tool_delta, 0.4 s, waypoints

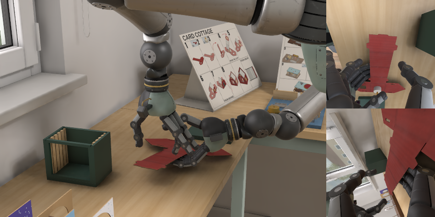R 20 483 1148, -97 23 0, 23 96 -16, 72, tips 0 -46 145, 23 44 147, 0 44 146, -23 44 146. L -20 461 1086, -1 100 1, -89 -1 45, 83, tips 0 51 145, 23 -101 130, 0 -50 147, -23 -96 135. Base. Camera 550, 0 32 95, 100 1 0

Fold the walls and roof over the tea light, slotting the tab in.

R500500500500500500501t500500500i500501500m500499500r500500500 L500500496500500500510t500505500i500499499m500495500r500493495 B500500500
